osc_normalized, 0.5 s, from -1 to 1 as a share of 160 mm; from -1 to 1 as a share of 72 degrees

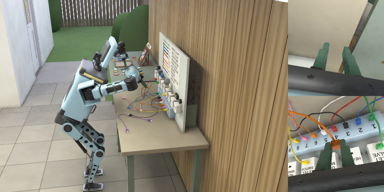R 549 -15 189, 63 -8 -77, 13 99 0, 19. L 404 445 253, 20 0 -98, 0 100 0, 30. Base. Camera 185 -2397 1160, 13 90 -41, 99 -14 0

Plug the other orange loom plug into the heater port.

[0.536, 0.116, -0.041, -0.001, 0.000, 0.089, 1.00, 0.000, 0.000, 0.000, 0.000, 0.000, 0.000, 0.46, 0.000, 0.000, 0.000]
